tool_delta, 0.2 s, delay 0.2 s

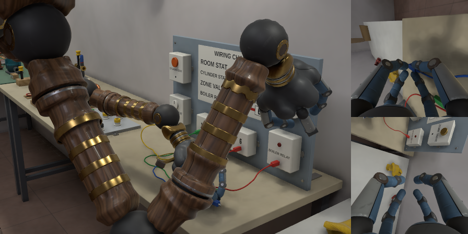R 279 286 894, 45 66 60, 85 -53 -6, 38, tips 0 -29 179, 29 0 179, 0 28 179, -29 0 179. L 105 583 1082, 48 66 -58, -84 54 -9, 19, tips 0 22 179, 17 0 177, 0 -17 177, -20 -2 179. Base. Camera 632, 0 30 95, 100 1 0

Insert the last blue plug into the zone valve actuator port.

R500500500500500500499t500500500i500500500m500500500r500500500 L509490489500500500497t500497499i500500501m500500501r504504498 B500500500
